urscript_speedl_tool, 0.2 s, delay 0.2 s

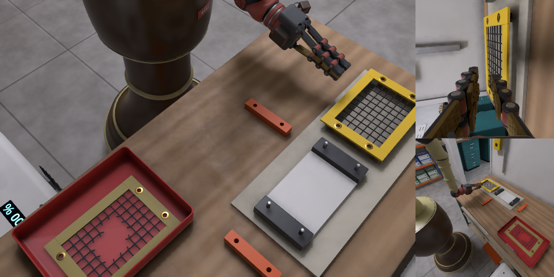R 300 695 662, 70 24 -67, -17 97 16, 18. Base. Camera 1580, 0 83 56, 100 0 0

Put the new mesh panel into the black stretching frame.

speedl(in_tool([0.002, 0.002, -0.002, 0.00, 0.00, 0.00]), a=5)
rq_move(221)
set_base([0.000, 0.000, 0.00])
